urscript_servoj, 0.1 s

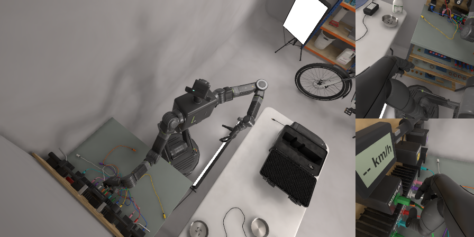R joints 20 31 59 87 -42 -92 93, 165 -797 158, 19 -52 -83, -94 -34 0, 10, tips 17 30 106, 17 65 108, 6 44 74, -10 40 66, -21 39 60. L joints -54 108 47 133 132 -45 16, 236 133 258, -63 -41 -66, -71 65 27, 96, tips 15 12 123, 21 -106 124, 4 -106 125, -13 -107 122, -28 -104 102. Torso joints 395. Base. Camera 539 -696 1720, -35 35 -87, 53 84 13
servoj([0.3412, 0.5417, 1.0328, 1.5220, -0.7339, -1.6036, 1.6312]) # right
rq_move(229) # right
set_thumb([0.017, 0.030, 0.106]) # right
set_index([0.017, 0.065, 0.108]) # right
set_middle([0.006, 0.044, 0.074]) # right
set_ring([-0.010, 0.040, 0.066]) # right
set_little([-0.021, 0.039, 0.060]) # right
servoj([-0.9450, 1.8920, 0.8209, 2.3267, 2.3046, -0.7773, 0.2724]) # left
rq_move(0) # left
set_thumb([0.015, 0.012, 0.123]) # left
set_index([0.021, -0.106, 0.124]) # left
set_middle([0.004, -0.106, 0.125]) # left
set_ring([-0.013, -0.107, 0.122]) # left
set_little([-0.028, -0.104, 0.102]) # left
set_torso([0.395])
set_base([0.000, 0.000, 0.0000])

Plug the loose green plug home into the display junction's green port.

servoj([0.3428, 0.5438, 1.0333, 1.5002, -0.7339, -1.5866, 1.6436]) # right
rq_move(228) # right
set_thumb([0.017, 0.029, 0.107]) # right
set_index([0.017, 0.064, 0.108]) # right
set_middle([0.006, 0.043, 0.075]) # right
set_little([-0.022, 0.039, 0.059]) # right
set_base([0.000, 0.000, 0.0001])
